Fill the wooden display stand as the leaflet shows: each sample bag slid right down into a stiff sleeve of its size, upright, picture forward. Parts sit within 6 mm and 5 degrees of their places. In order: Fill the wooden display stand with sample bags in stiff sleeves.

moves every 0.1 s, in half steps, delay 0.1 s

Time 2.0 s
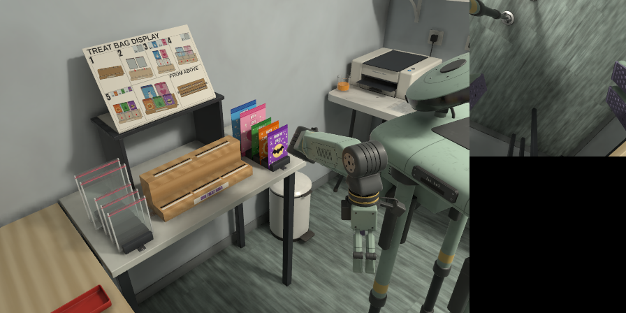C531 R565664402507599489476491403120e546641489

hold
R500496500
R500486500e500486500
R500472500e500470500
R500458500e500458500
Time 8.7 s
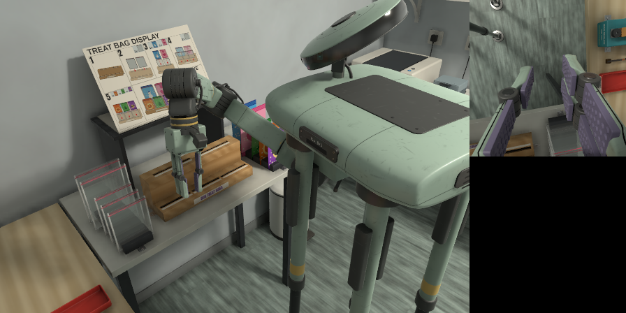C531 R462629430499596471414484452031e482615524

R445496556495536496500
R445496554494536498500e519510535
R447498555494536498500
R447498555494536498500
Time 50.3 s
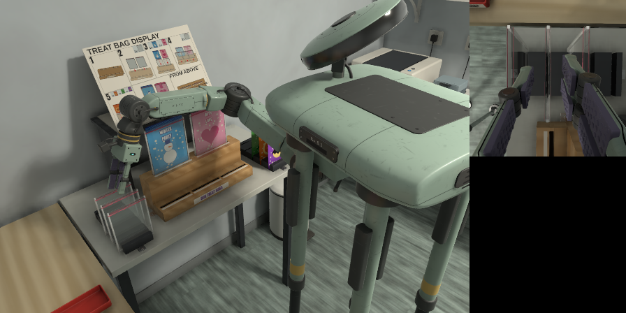C531 R402661476467591473436500577030e493625545

hold
hold
R500510500
R500524500
R500544500
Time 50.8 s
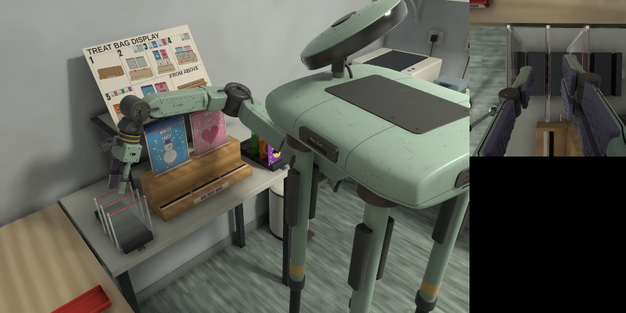C531 R402662476467590472436500577030e493626545

R500556500
R500548500
R500530500500502500470
R500518500
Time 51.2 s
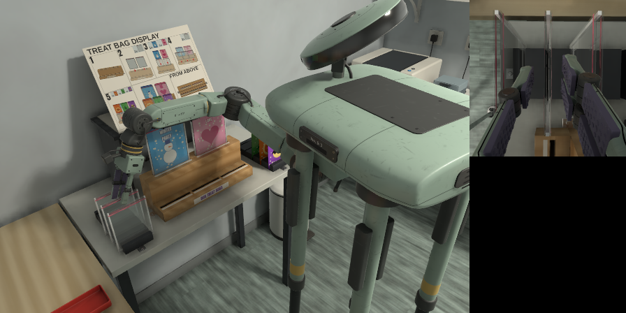C531 R401672476467590472436500577030e493630547

hold
R500502500
hold
R500500500
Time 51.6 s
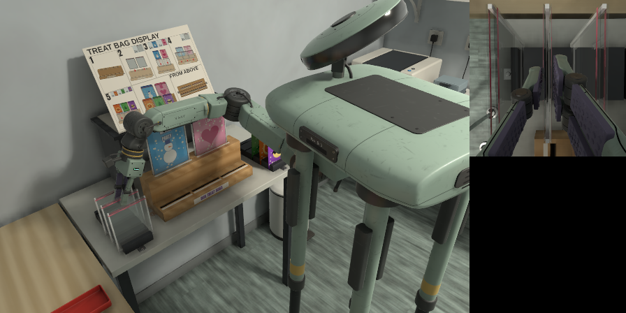C531 R402674476467590473437500577008e493630547

hold
R500498500
R500486500
R500470500
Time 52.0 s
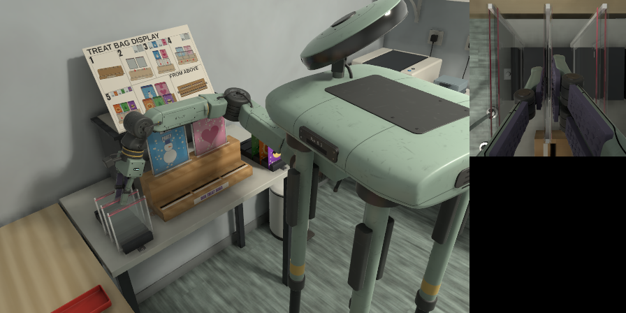C531 R402674476467591473437500577007e493630547

R500452504
R506440513
R522442532
R542456552502498501500
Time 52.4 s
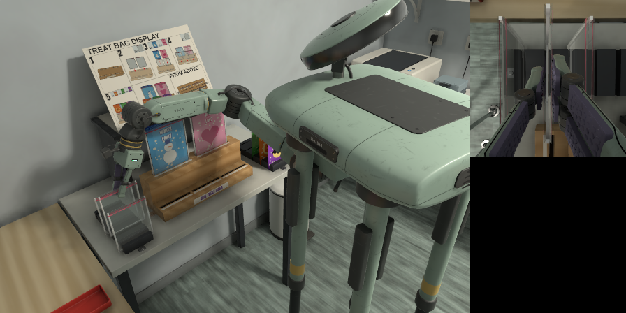C531 R402663478467590473437500577007e496625547

R563476564
R577492568501500498500
R583502570
R585504570
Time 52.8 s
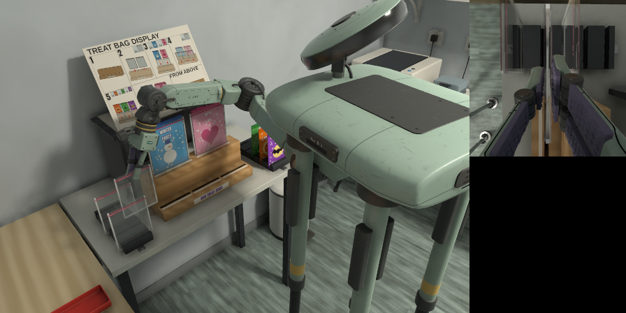C531 R417658492467591474436499577007e512625558

R583504568e584522543
R583502568501500496500e587522537
R583502568e587522531
R583502568
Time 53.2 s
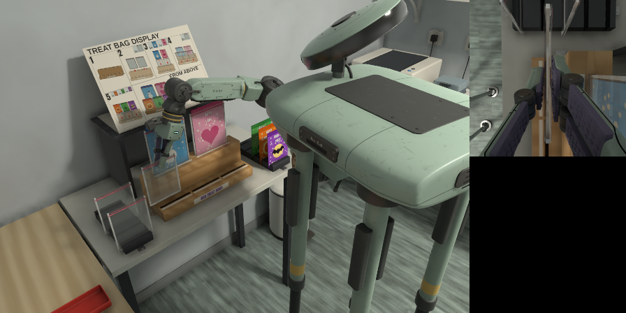C531 R434659507468591474437499577007e532630567

R583504568
R585504570501498498500
R583502568501498496500
R583502568
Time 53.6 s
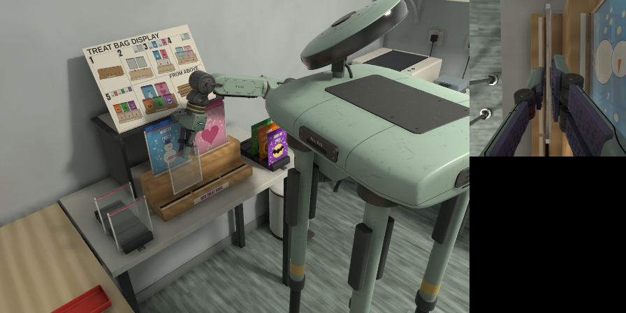C531 R452659522468591474436499577007e553636570

R583502568
R582502567501500498500
R583504570
R582504567501500496500
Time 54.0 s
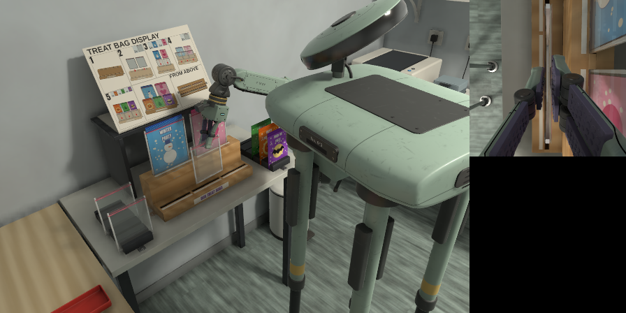C531 R470660537469592475436499577007e572643569

R577506563
R569508556
R544514536
R523520519
